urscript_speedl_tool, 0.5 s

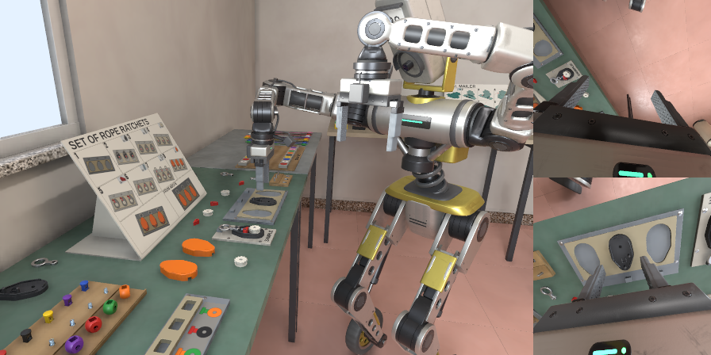R -11 349 1019, 0 100 0, -21 0 -98, 62. L 202 156 724, 0 100 0, 65 0 -76, 110. Base. Camera 425, 0 31 95, 100 0 0

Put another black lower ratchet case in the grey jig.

speedl(in_tool([0.000, 0.000, -0.012, 0.00, 0.00, 0.00]), a=5) # right
rq_move(111) # right
speedl(in_tool([0.000, 0.000, 0.000, 0.00, 0.00, 0.00]), a=5) # left
rq_move(0) # left
set_base([0.003, 0.000, 0.005])
